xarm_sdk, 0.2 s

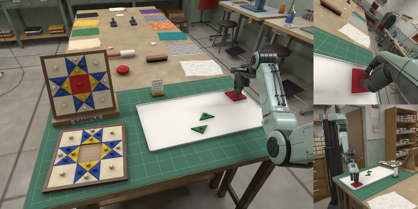R 490 -504 36, 0 0 -100, 56 -83 0, 0, tips 20 42 148, 21 71 150, 8 52 85, -14 49 76. Base. Camera 245 339 583, 53 -57 -63, -73 -69 0
arm.set_servo_cartesian([490.4, -504.0, 35.7, -179.9, -0.1, 34.2])
arm.set_gripper_position(0)
arm.move_thumb(19.7, 42.2, 148.0)
arm.move_index(21.4, 70.5, 149.9)
arm.move_middle(8.2, 52.0, 85.4)
arm.move_ring(-13.8, 48.8, 75.7)
base.move(0.0, 0.0, 0.0)

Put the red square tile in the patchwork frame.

arm.set_servo_cartesian([491.7, -500.2, 57.6, -179.9, -0.1, 34.7])
arm.move_thumb(20.4, 50.7, 145.6)
arm.move_index(23.4, 61.5, 146.9)
arm.move_middle(8.2, 52.0, 81.4)
arm.move_ring(-13.8, 48.8, 73.3)
